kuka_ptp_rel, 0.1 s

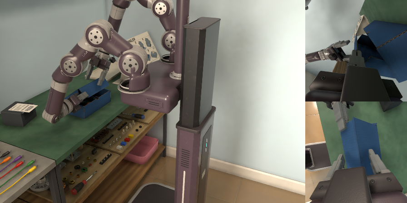R joints -16 20 32 107 -94 -21 21, 424 -2 168, 21 42 -88, 97 0 23, 69. L joints 21 51 73 35 -109 -97 -118, 407 98 126, 2 -100 0, 75 2 -66, 2. Torso joints 762. Base. Camera -491 1090 731, 41 -80 -44, -89 -46 0

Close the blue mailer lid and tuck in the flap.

R: PTP_REL {A1 0.10, A2 0.17, A3 0.55, A4 -0.45, A5 0.65, A6 -0.04, A7 -0.79}
L: GRIP(0.3)
